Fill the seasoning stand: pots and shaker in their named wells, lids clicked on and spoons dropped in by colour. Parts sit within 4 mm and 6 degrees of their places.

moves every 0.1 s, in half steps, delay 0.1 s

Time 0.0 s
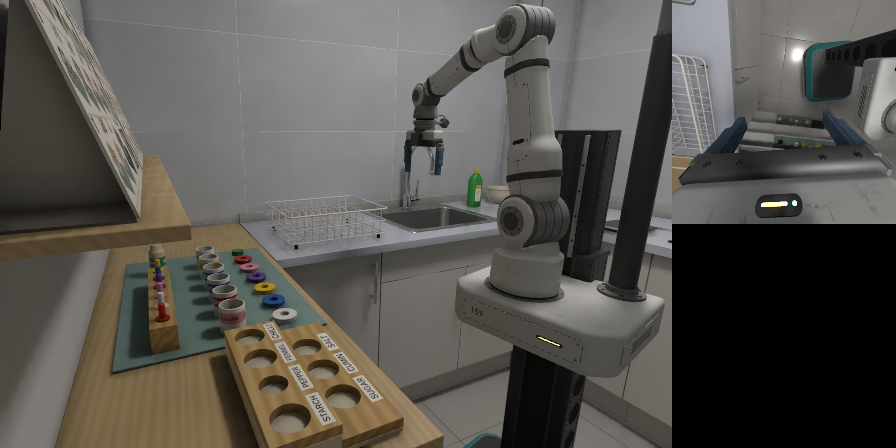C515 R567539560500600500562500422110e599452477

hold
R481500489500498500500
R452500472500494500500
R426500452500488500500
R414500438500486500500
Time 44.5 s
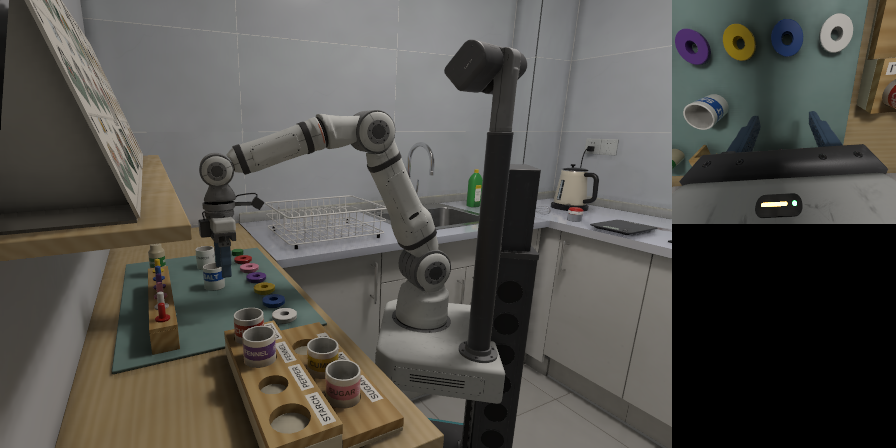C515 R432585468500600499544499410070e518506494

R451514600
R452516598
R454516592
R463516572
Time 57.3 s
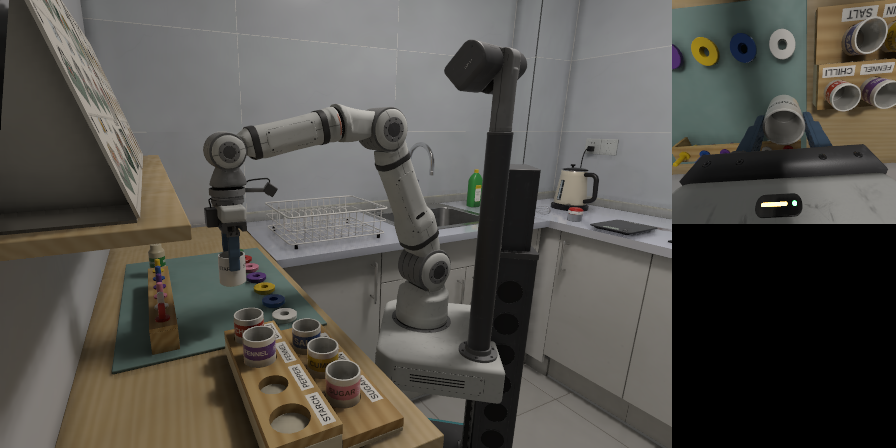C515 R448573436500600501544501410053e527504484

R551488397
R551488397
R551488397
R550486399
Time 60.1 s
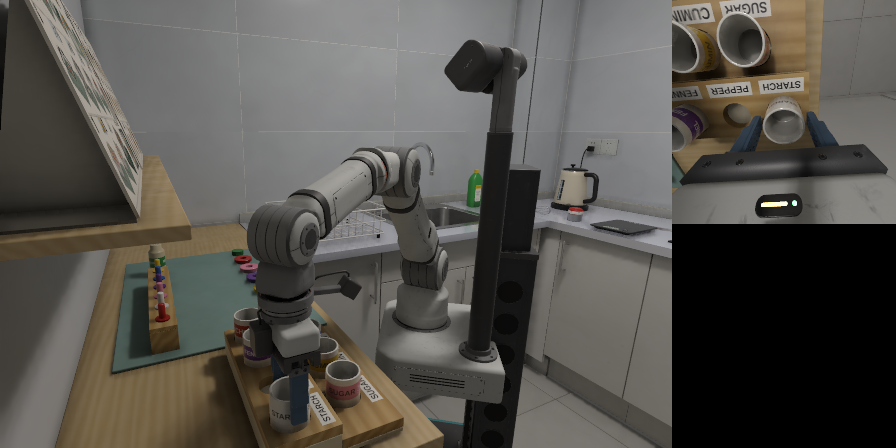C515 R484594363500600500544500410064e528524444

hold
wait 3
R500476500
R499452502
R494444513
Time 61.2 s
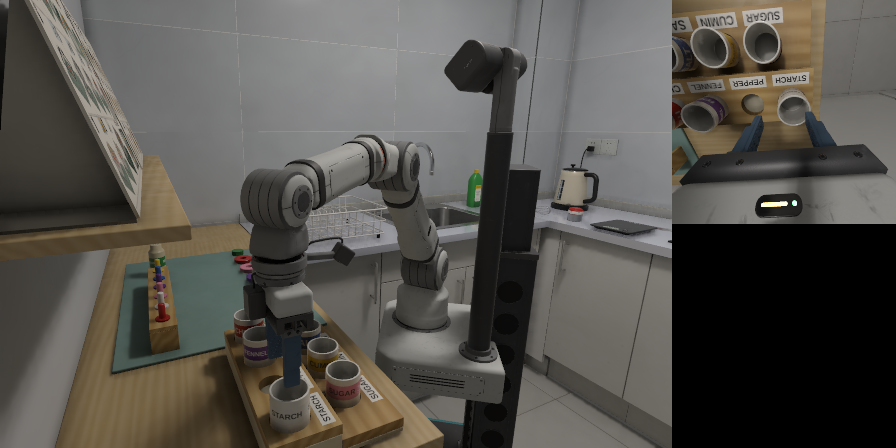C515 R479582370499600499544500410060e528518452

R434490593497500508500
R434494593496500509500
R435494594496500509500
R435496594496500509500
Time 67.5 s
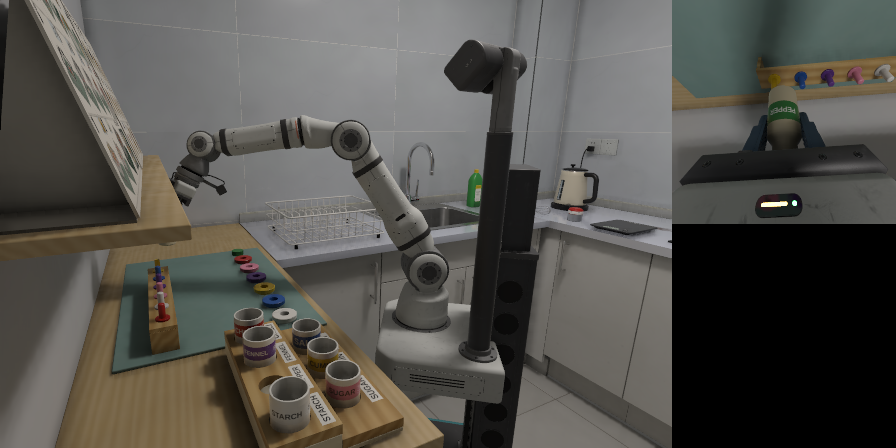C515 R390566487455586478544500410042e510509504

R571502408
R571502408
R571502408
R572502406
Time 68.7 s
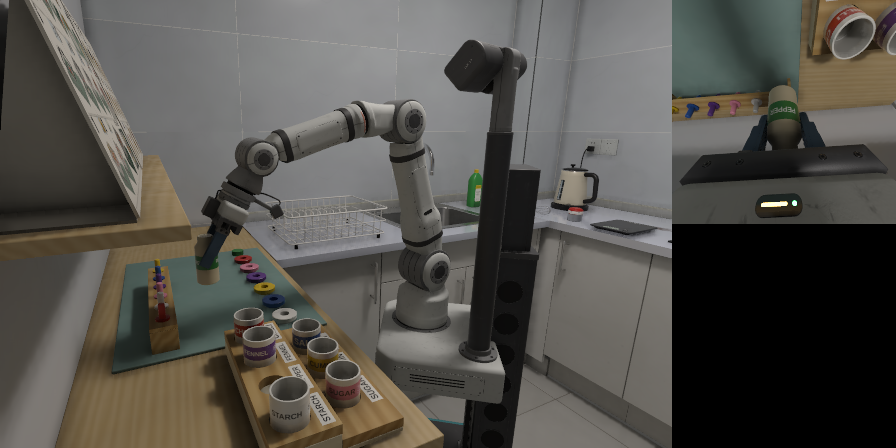C515 R438568426455586478544501410042e540499491

R572502406
R571502408
R571502408
R571504408
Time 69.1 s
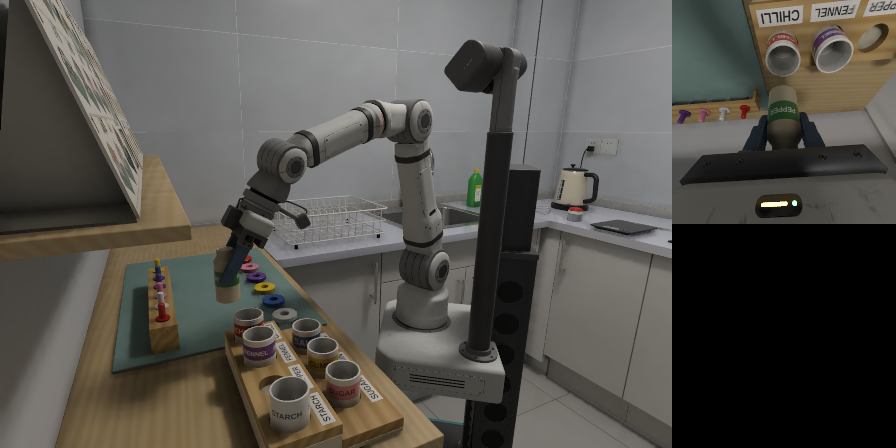C515 R453569407455586478544501410042e542499485

R572504406
R570510409
R565522416
R553546434
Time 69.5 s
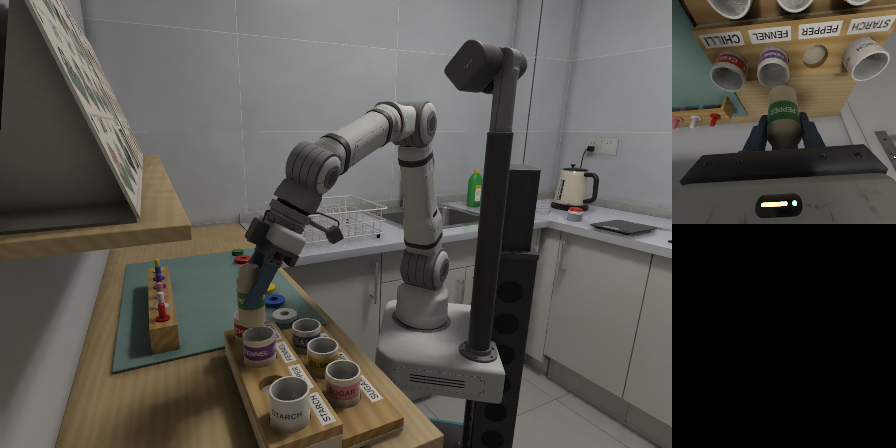C515 R467570388455586478544501410042e543501477

R536564452
R518566474
R507552490
R503528499
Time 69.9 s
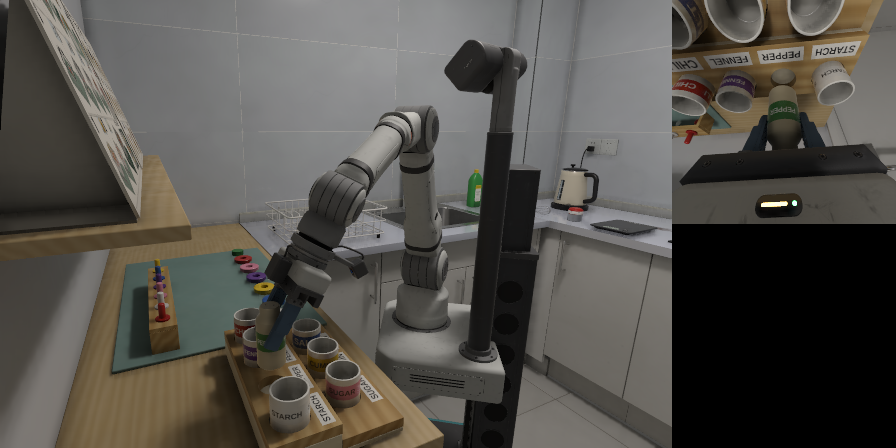C515 R474583379455586478544501410042e542504470

hold
hold
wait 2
R500500500
R500506500
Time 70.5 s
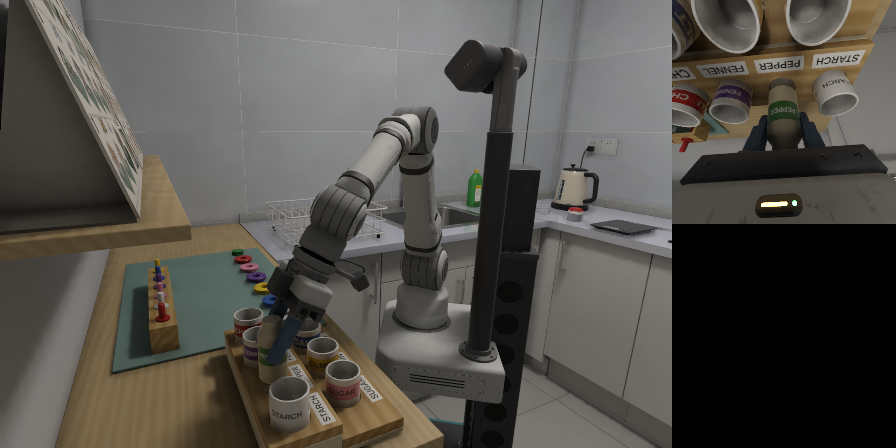C515 R474585379455586478544500410042e542504470

R498514499
R497522501
R497528501
R500528500
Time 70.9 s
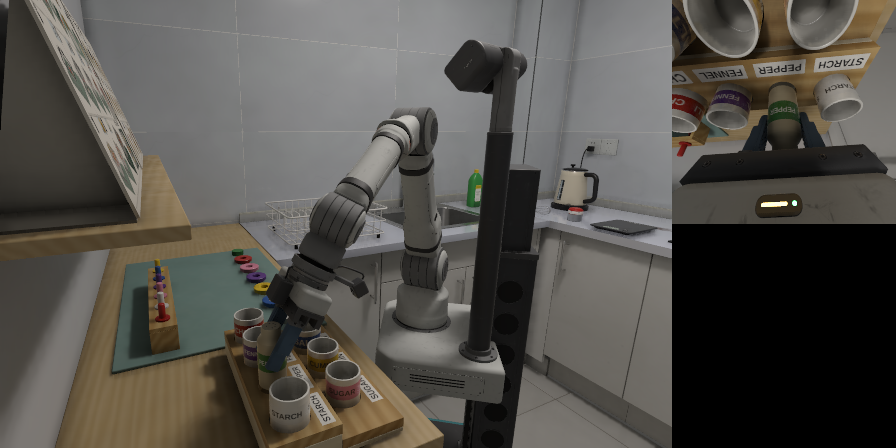C515 R474589379455586478544500410042e541505469

R500522500
R500512500498500499511
R500506500
hold
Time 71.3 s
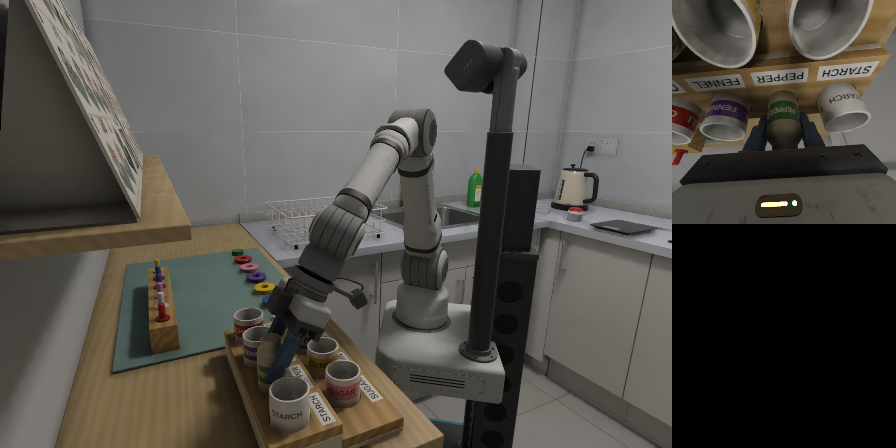C515 R474593379455587477544500410042e540505468

hold
hold
hold
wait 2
R500476500
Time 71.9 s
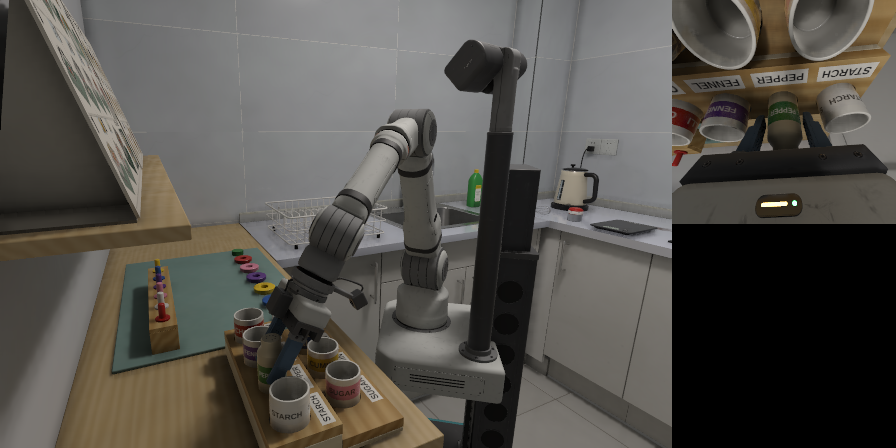C515 R474593379455587477544500410053e540505468

R499448502
R500422507
R499414519501500498500
R498426538505502493500
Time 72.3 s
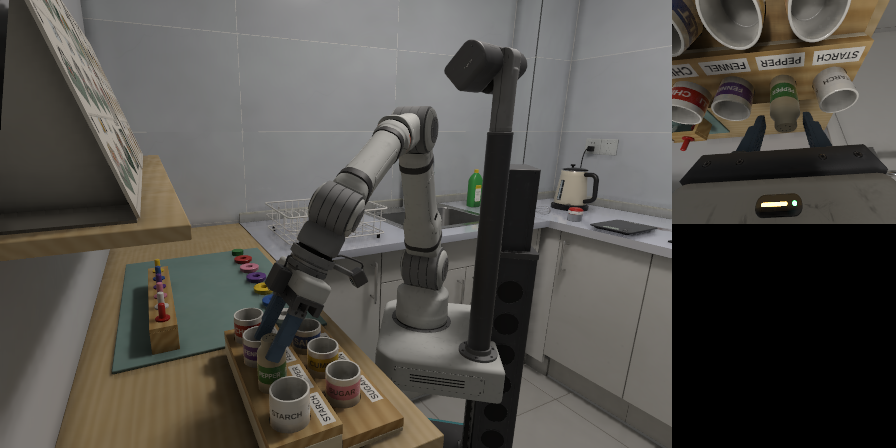C515 R474579381456587478544500410053e543503473

R498448557505506489517
R496480580505510482500
R496504597508512478500
R495526606509512477500
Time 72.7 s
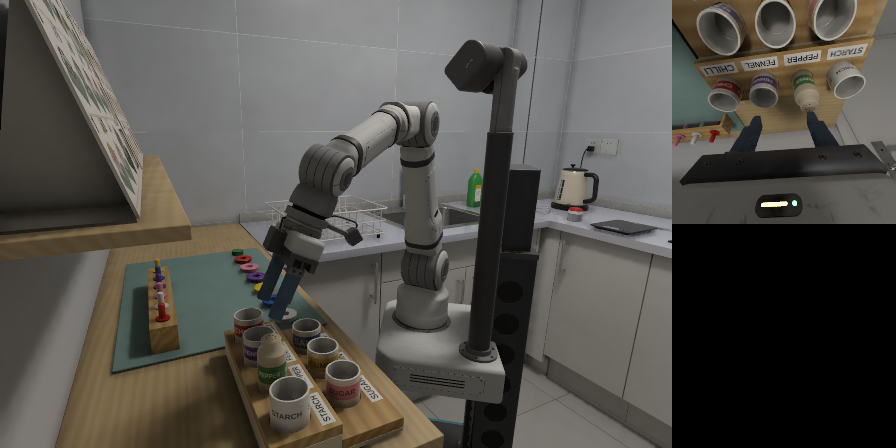C515 R473573396465592484539499408070e544500482

R496538601508512478500
R496544601508512478500
R497546600508510478500
R495548599509510477500
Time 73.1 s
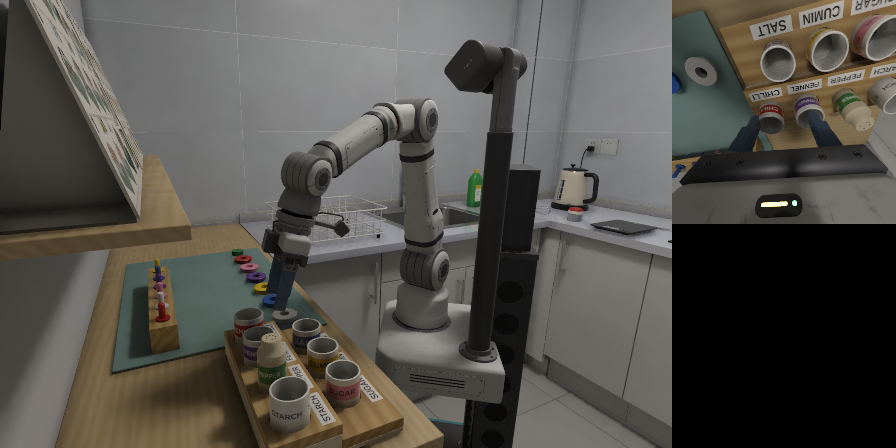C515 R472581415477597490532498405070e545498487

R495548599509512477500
R495548599508512478500
R496548597509510480500
R496550594507508483500
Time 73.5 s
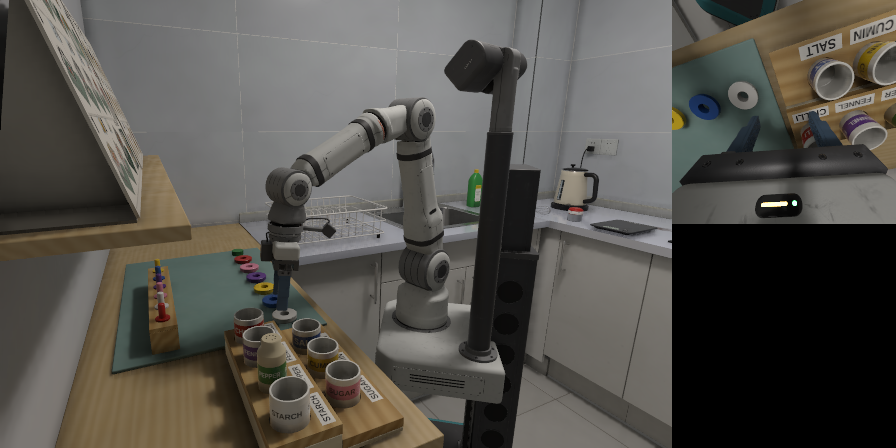C515 R471592438494600497523499403070e543498492

R495550584506508487500
R496544563
R498534535
R498520513501500498500
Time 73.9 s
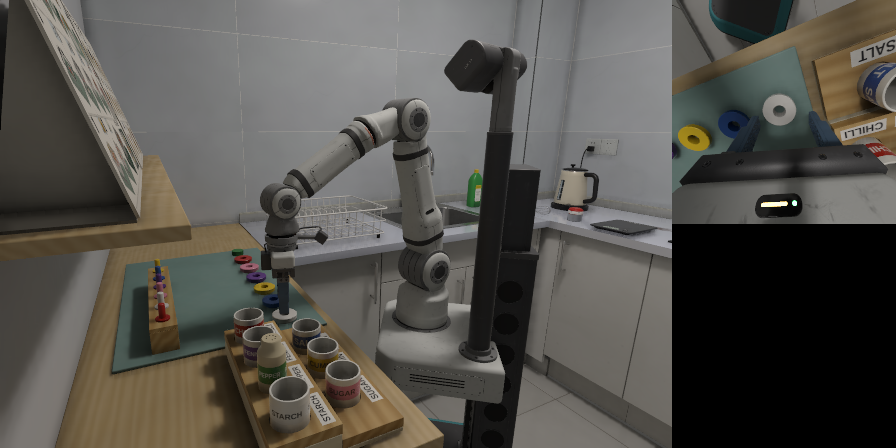C515 R470601452500600500520500402070e541498494

R499506504
R500500500500500500500
hold
hold
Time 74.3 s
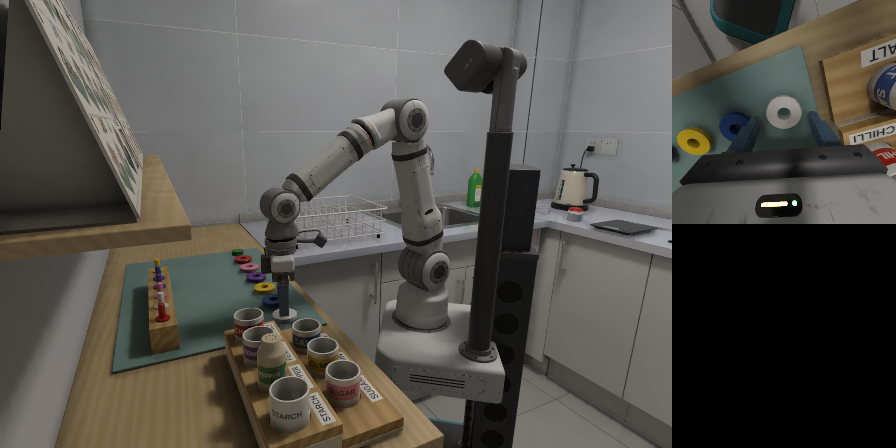C515 R470602452500600500520500402070e540498494

R500516500
R502528501500500500476
R502528501
R502518501
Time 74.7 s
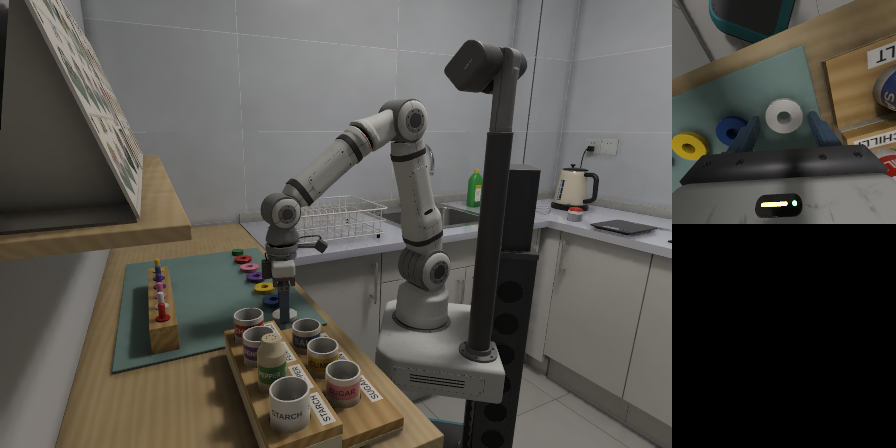C515 R470606452500600500520500402061e538499493

hold
R500504500
hold
hold
R500504500500500500490
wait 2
R499478497
R500450493
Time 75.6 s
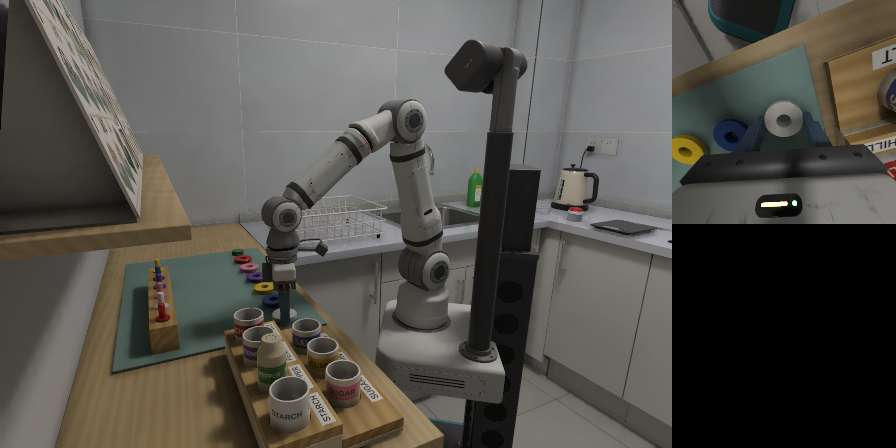C515 R471607452500600500520500402053e539499493

R505420479
R507410461
R510414439
R513426421
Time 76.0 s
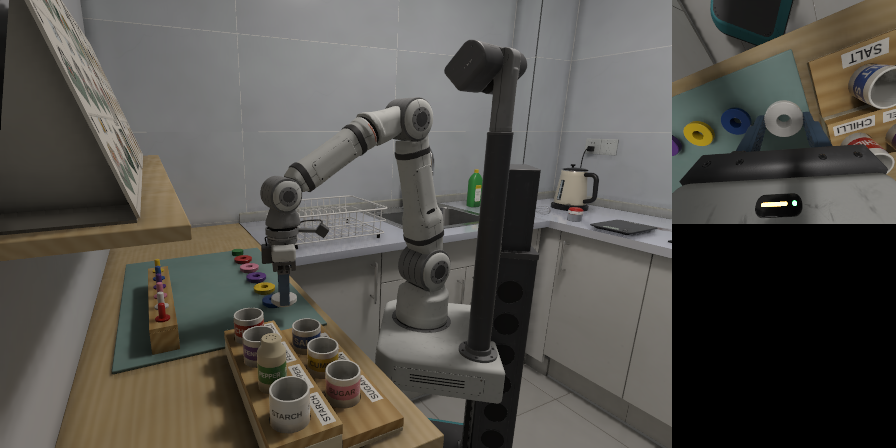C515 R471593448500600500520500402053e543497495

R516442406
R516454399
R516466395
R515474394
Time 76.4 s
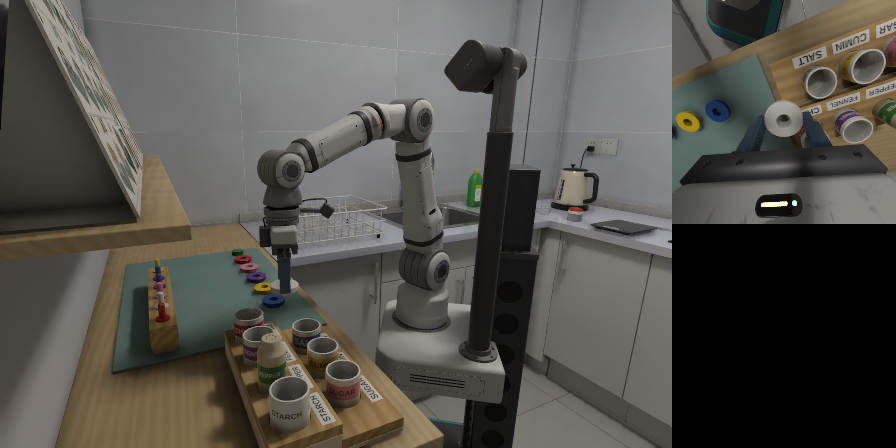C515 R475579427500600500520500402053e541499487

R516478392
R516478392
R517480390
R516480392
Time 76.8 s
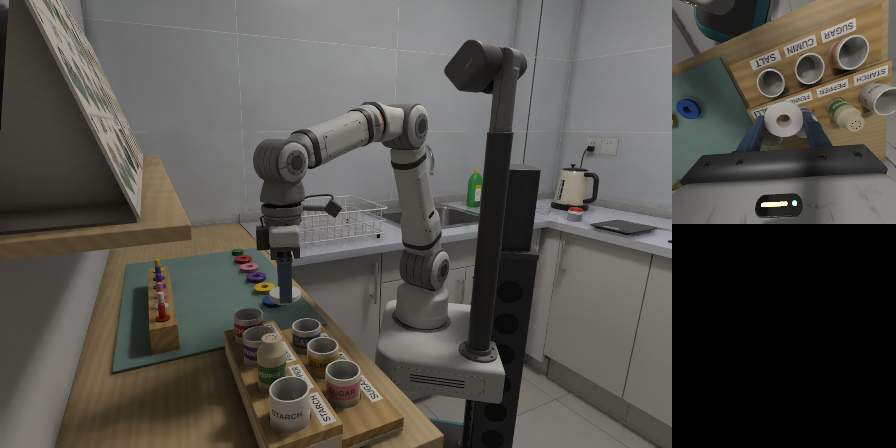C515 R478574404500600500520500402053e536504474

R516482392
R516486392
R517496390
R518508393
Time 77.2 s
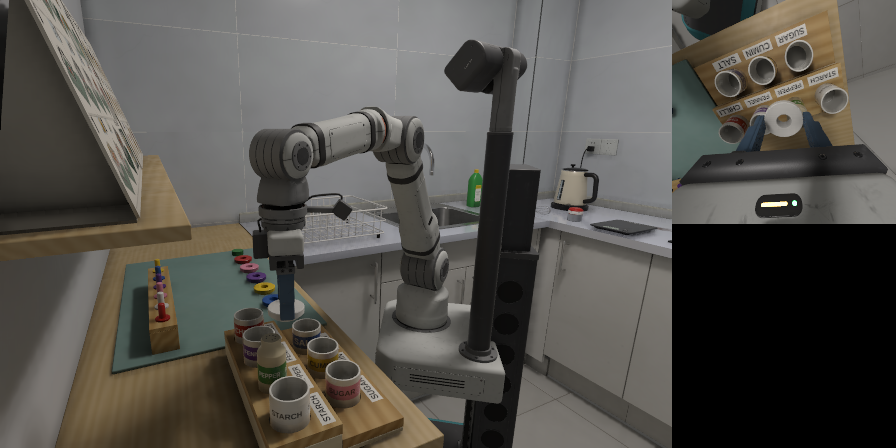C515 R482571382500600500520500402053e531513458

R515526408
R510542429
R505548457
R502542480
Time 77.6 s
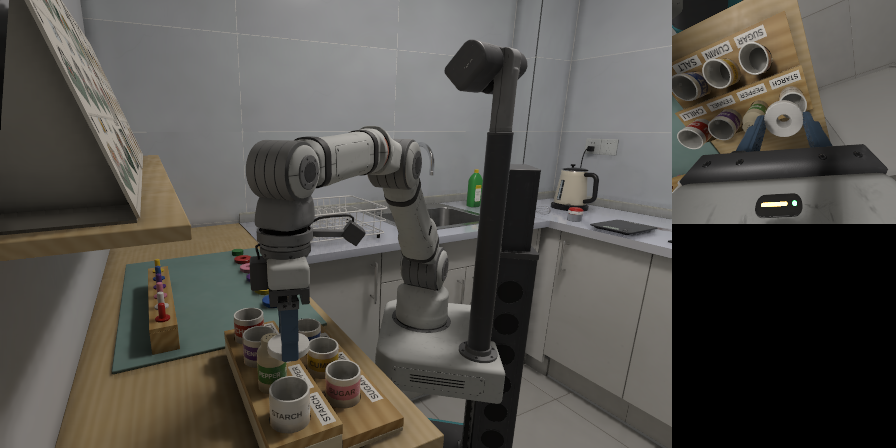C515 R484577364500600500519500402053e528523445

R501524496
hold
R500500500
hold
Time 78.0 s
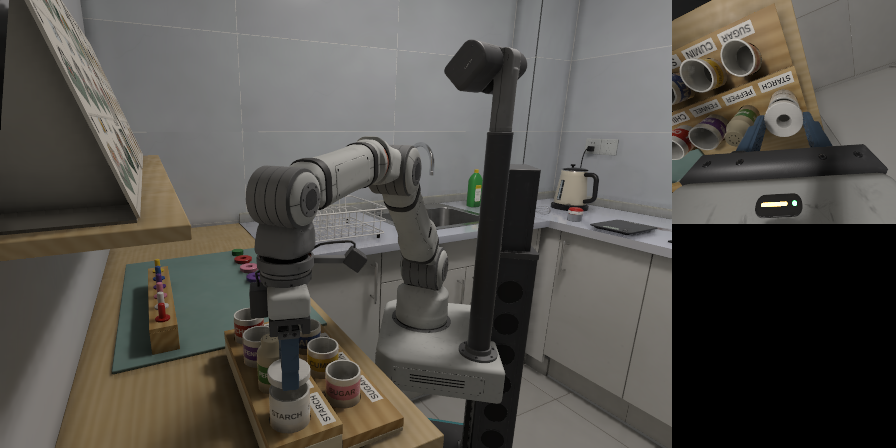C515 R485582363500600500520500402053e528523445

R500502500
R502510501
R502518501
R500518500
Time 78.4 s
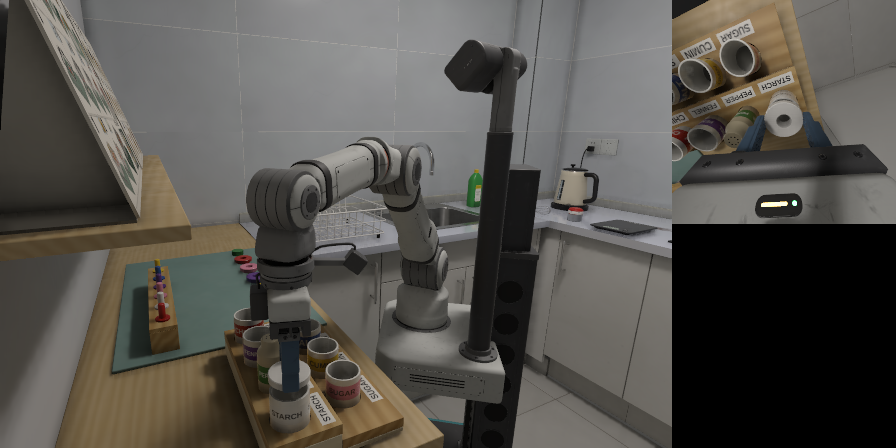C515 R485584363500600500520500402053e528523445

R500516500
R500514500
R500516500
R500520500
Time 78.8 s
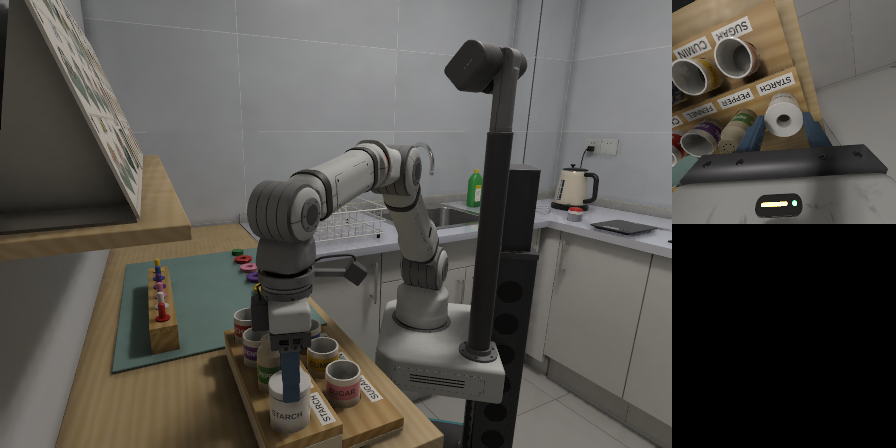C515 R485586363500600500520500402053e528523445

R500526500
R500528500
R500524500
R500510500
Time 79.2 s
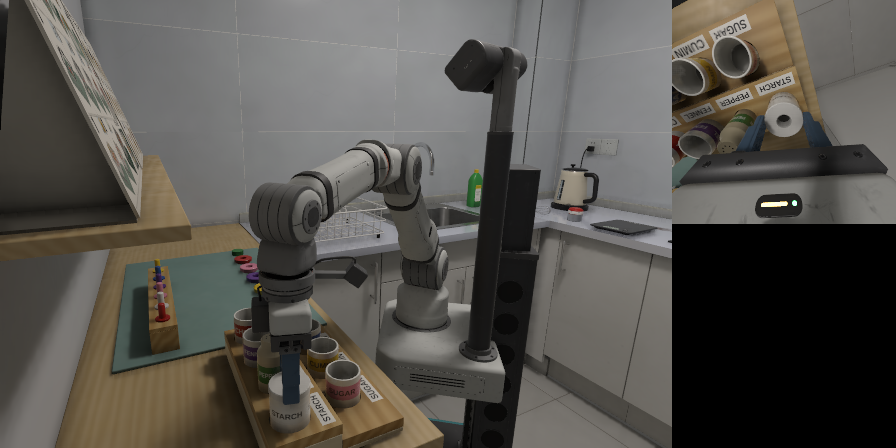C515 R485587363499600499520499402053e528523445

R500498500
R500486500
R502478501
R502482501
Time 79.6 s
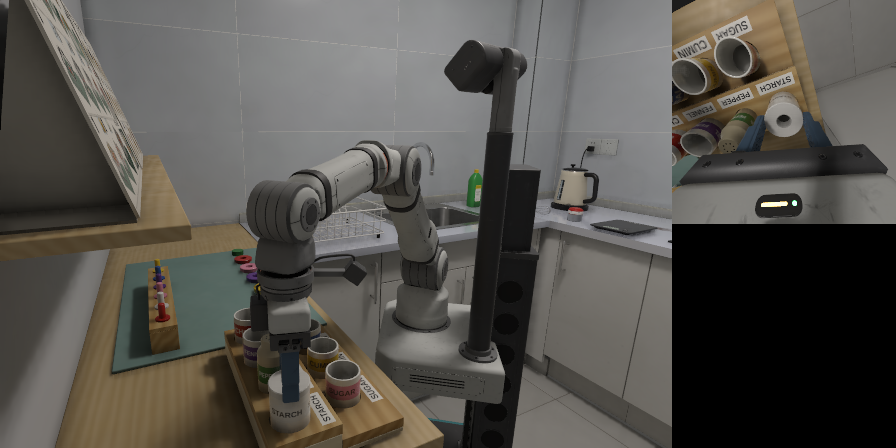C515 R485585363500600500520500402053e528523445

hold
hold
R500508500
R500514500500500500511
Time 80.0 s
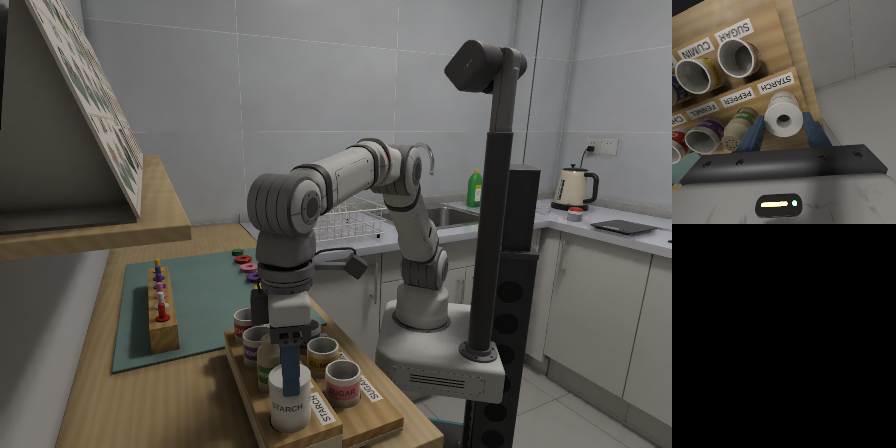C515 R485584363500600500520500402053e528523445

R500514500
R500506500
hold
R500502500
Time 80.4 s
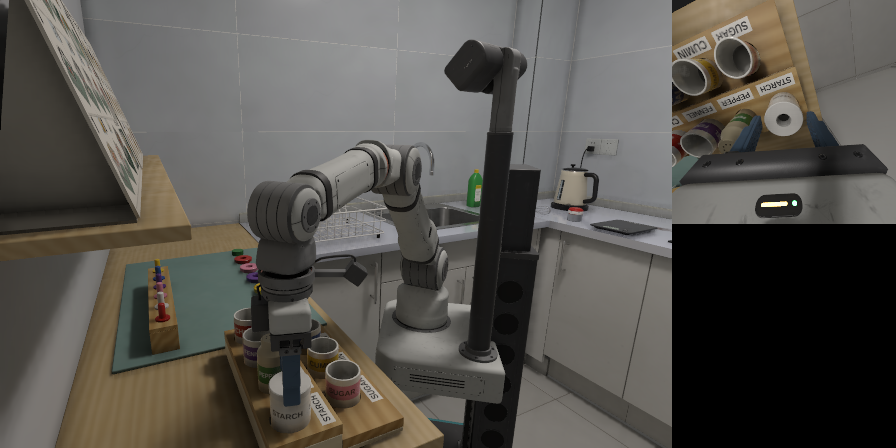C515 R485586363500600500520500402064e528523445

hold
hold
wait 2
R499472504
R498446511
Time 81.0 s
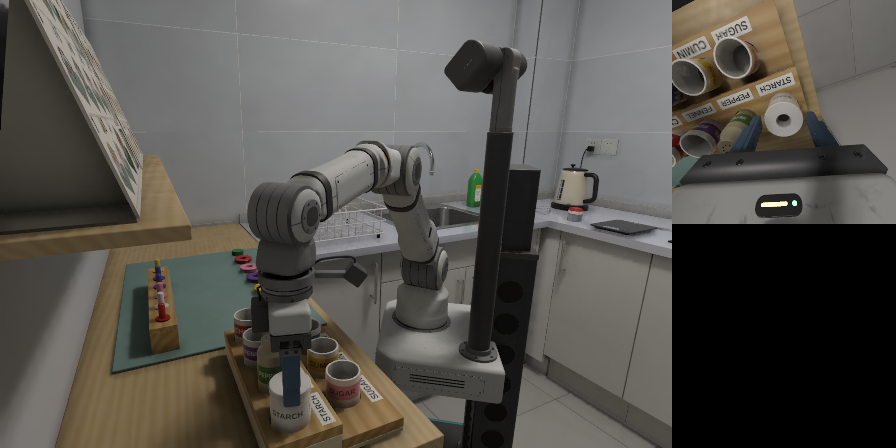C515 R485586363500600500520500402064e528523445

R494428530
R489430551500500500506
R483446578
R479468597
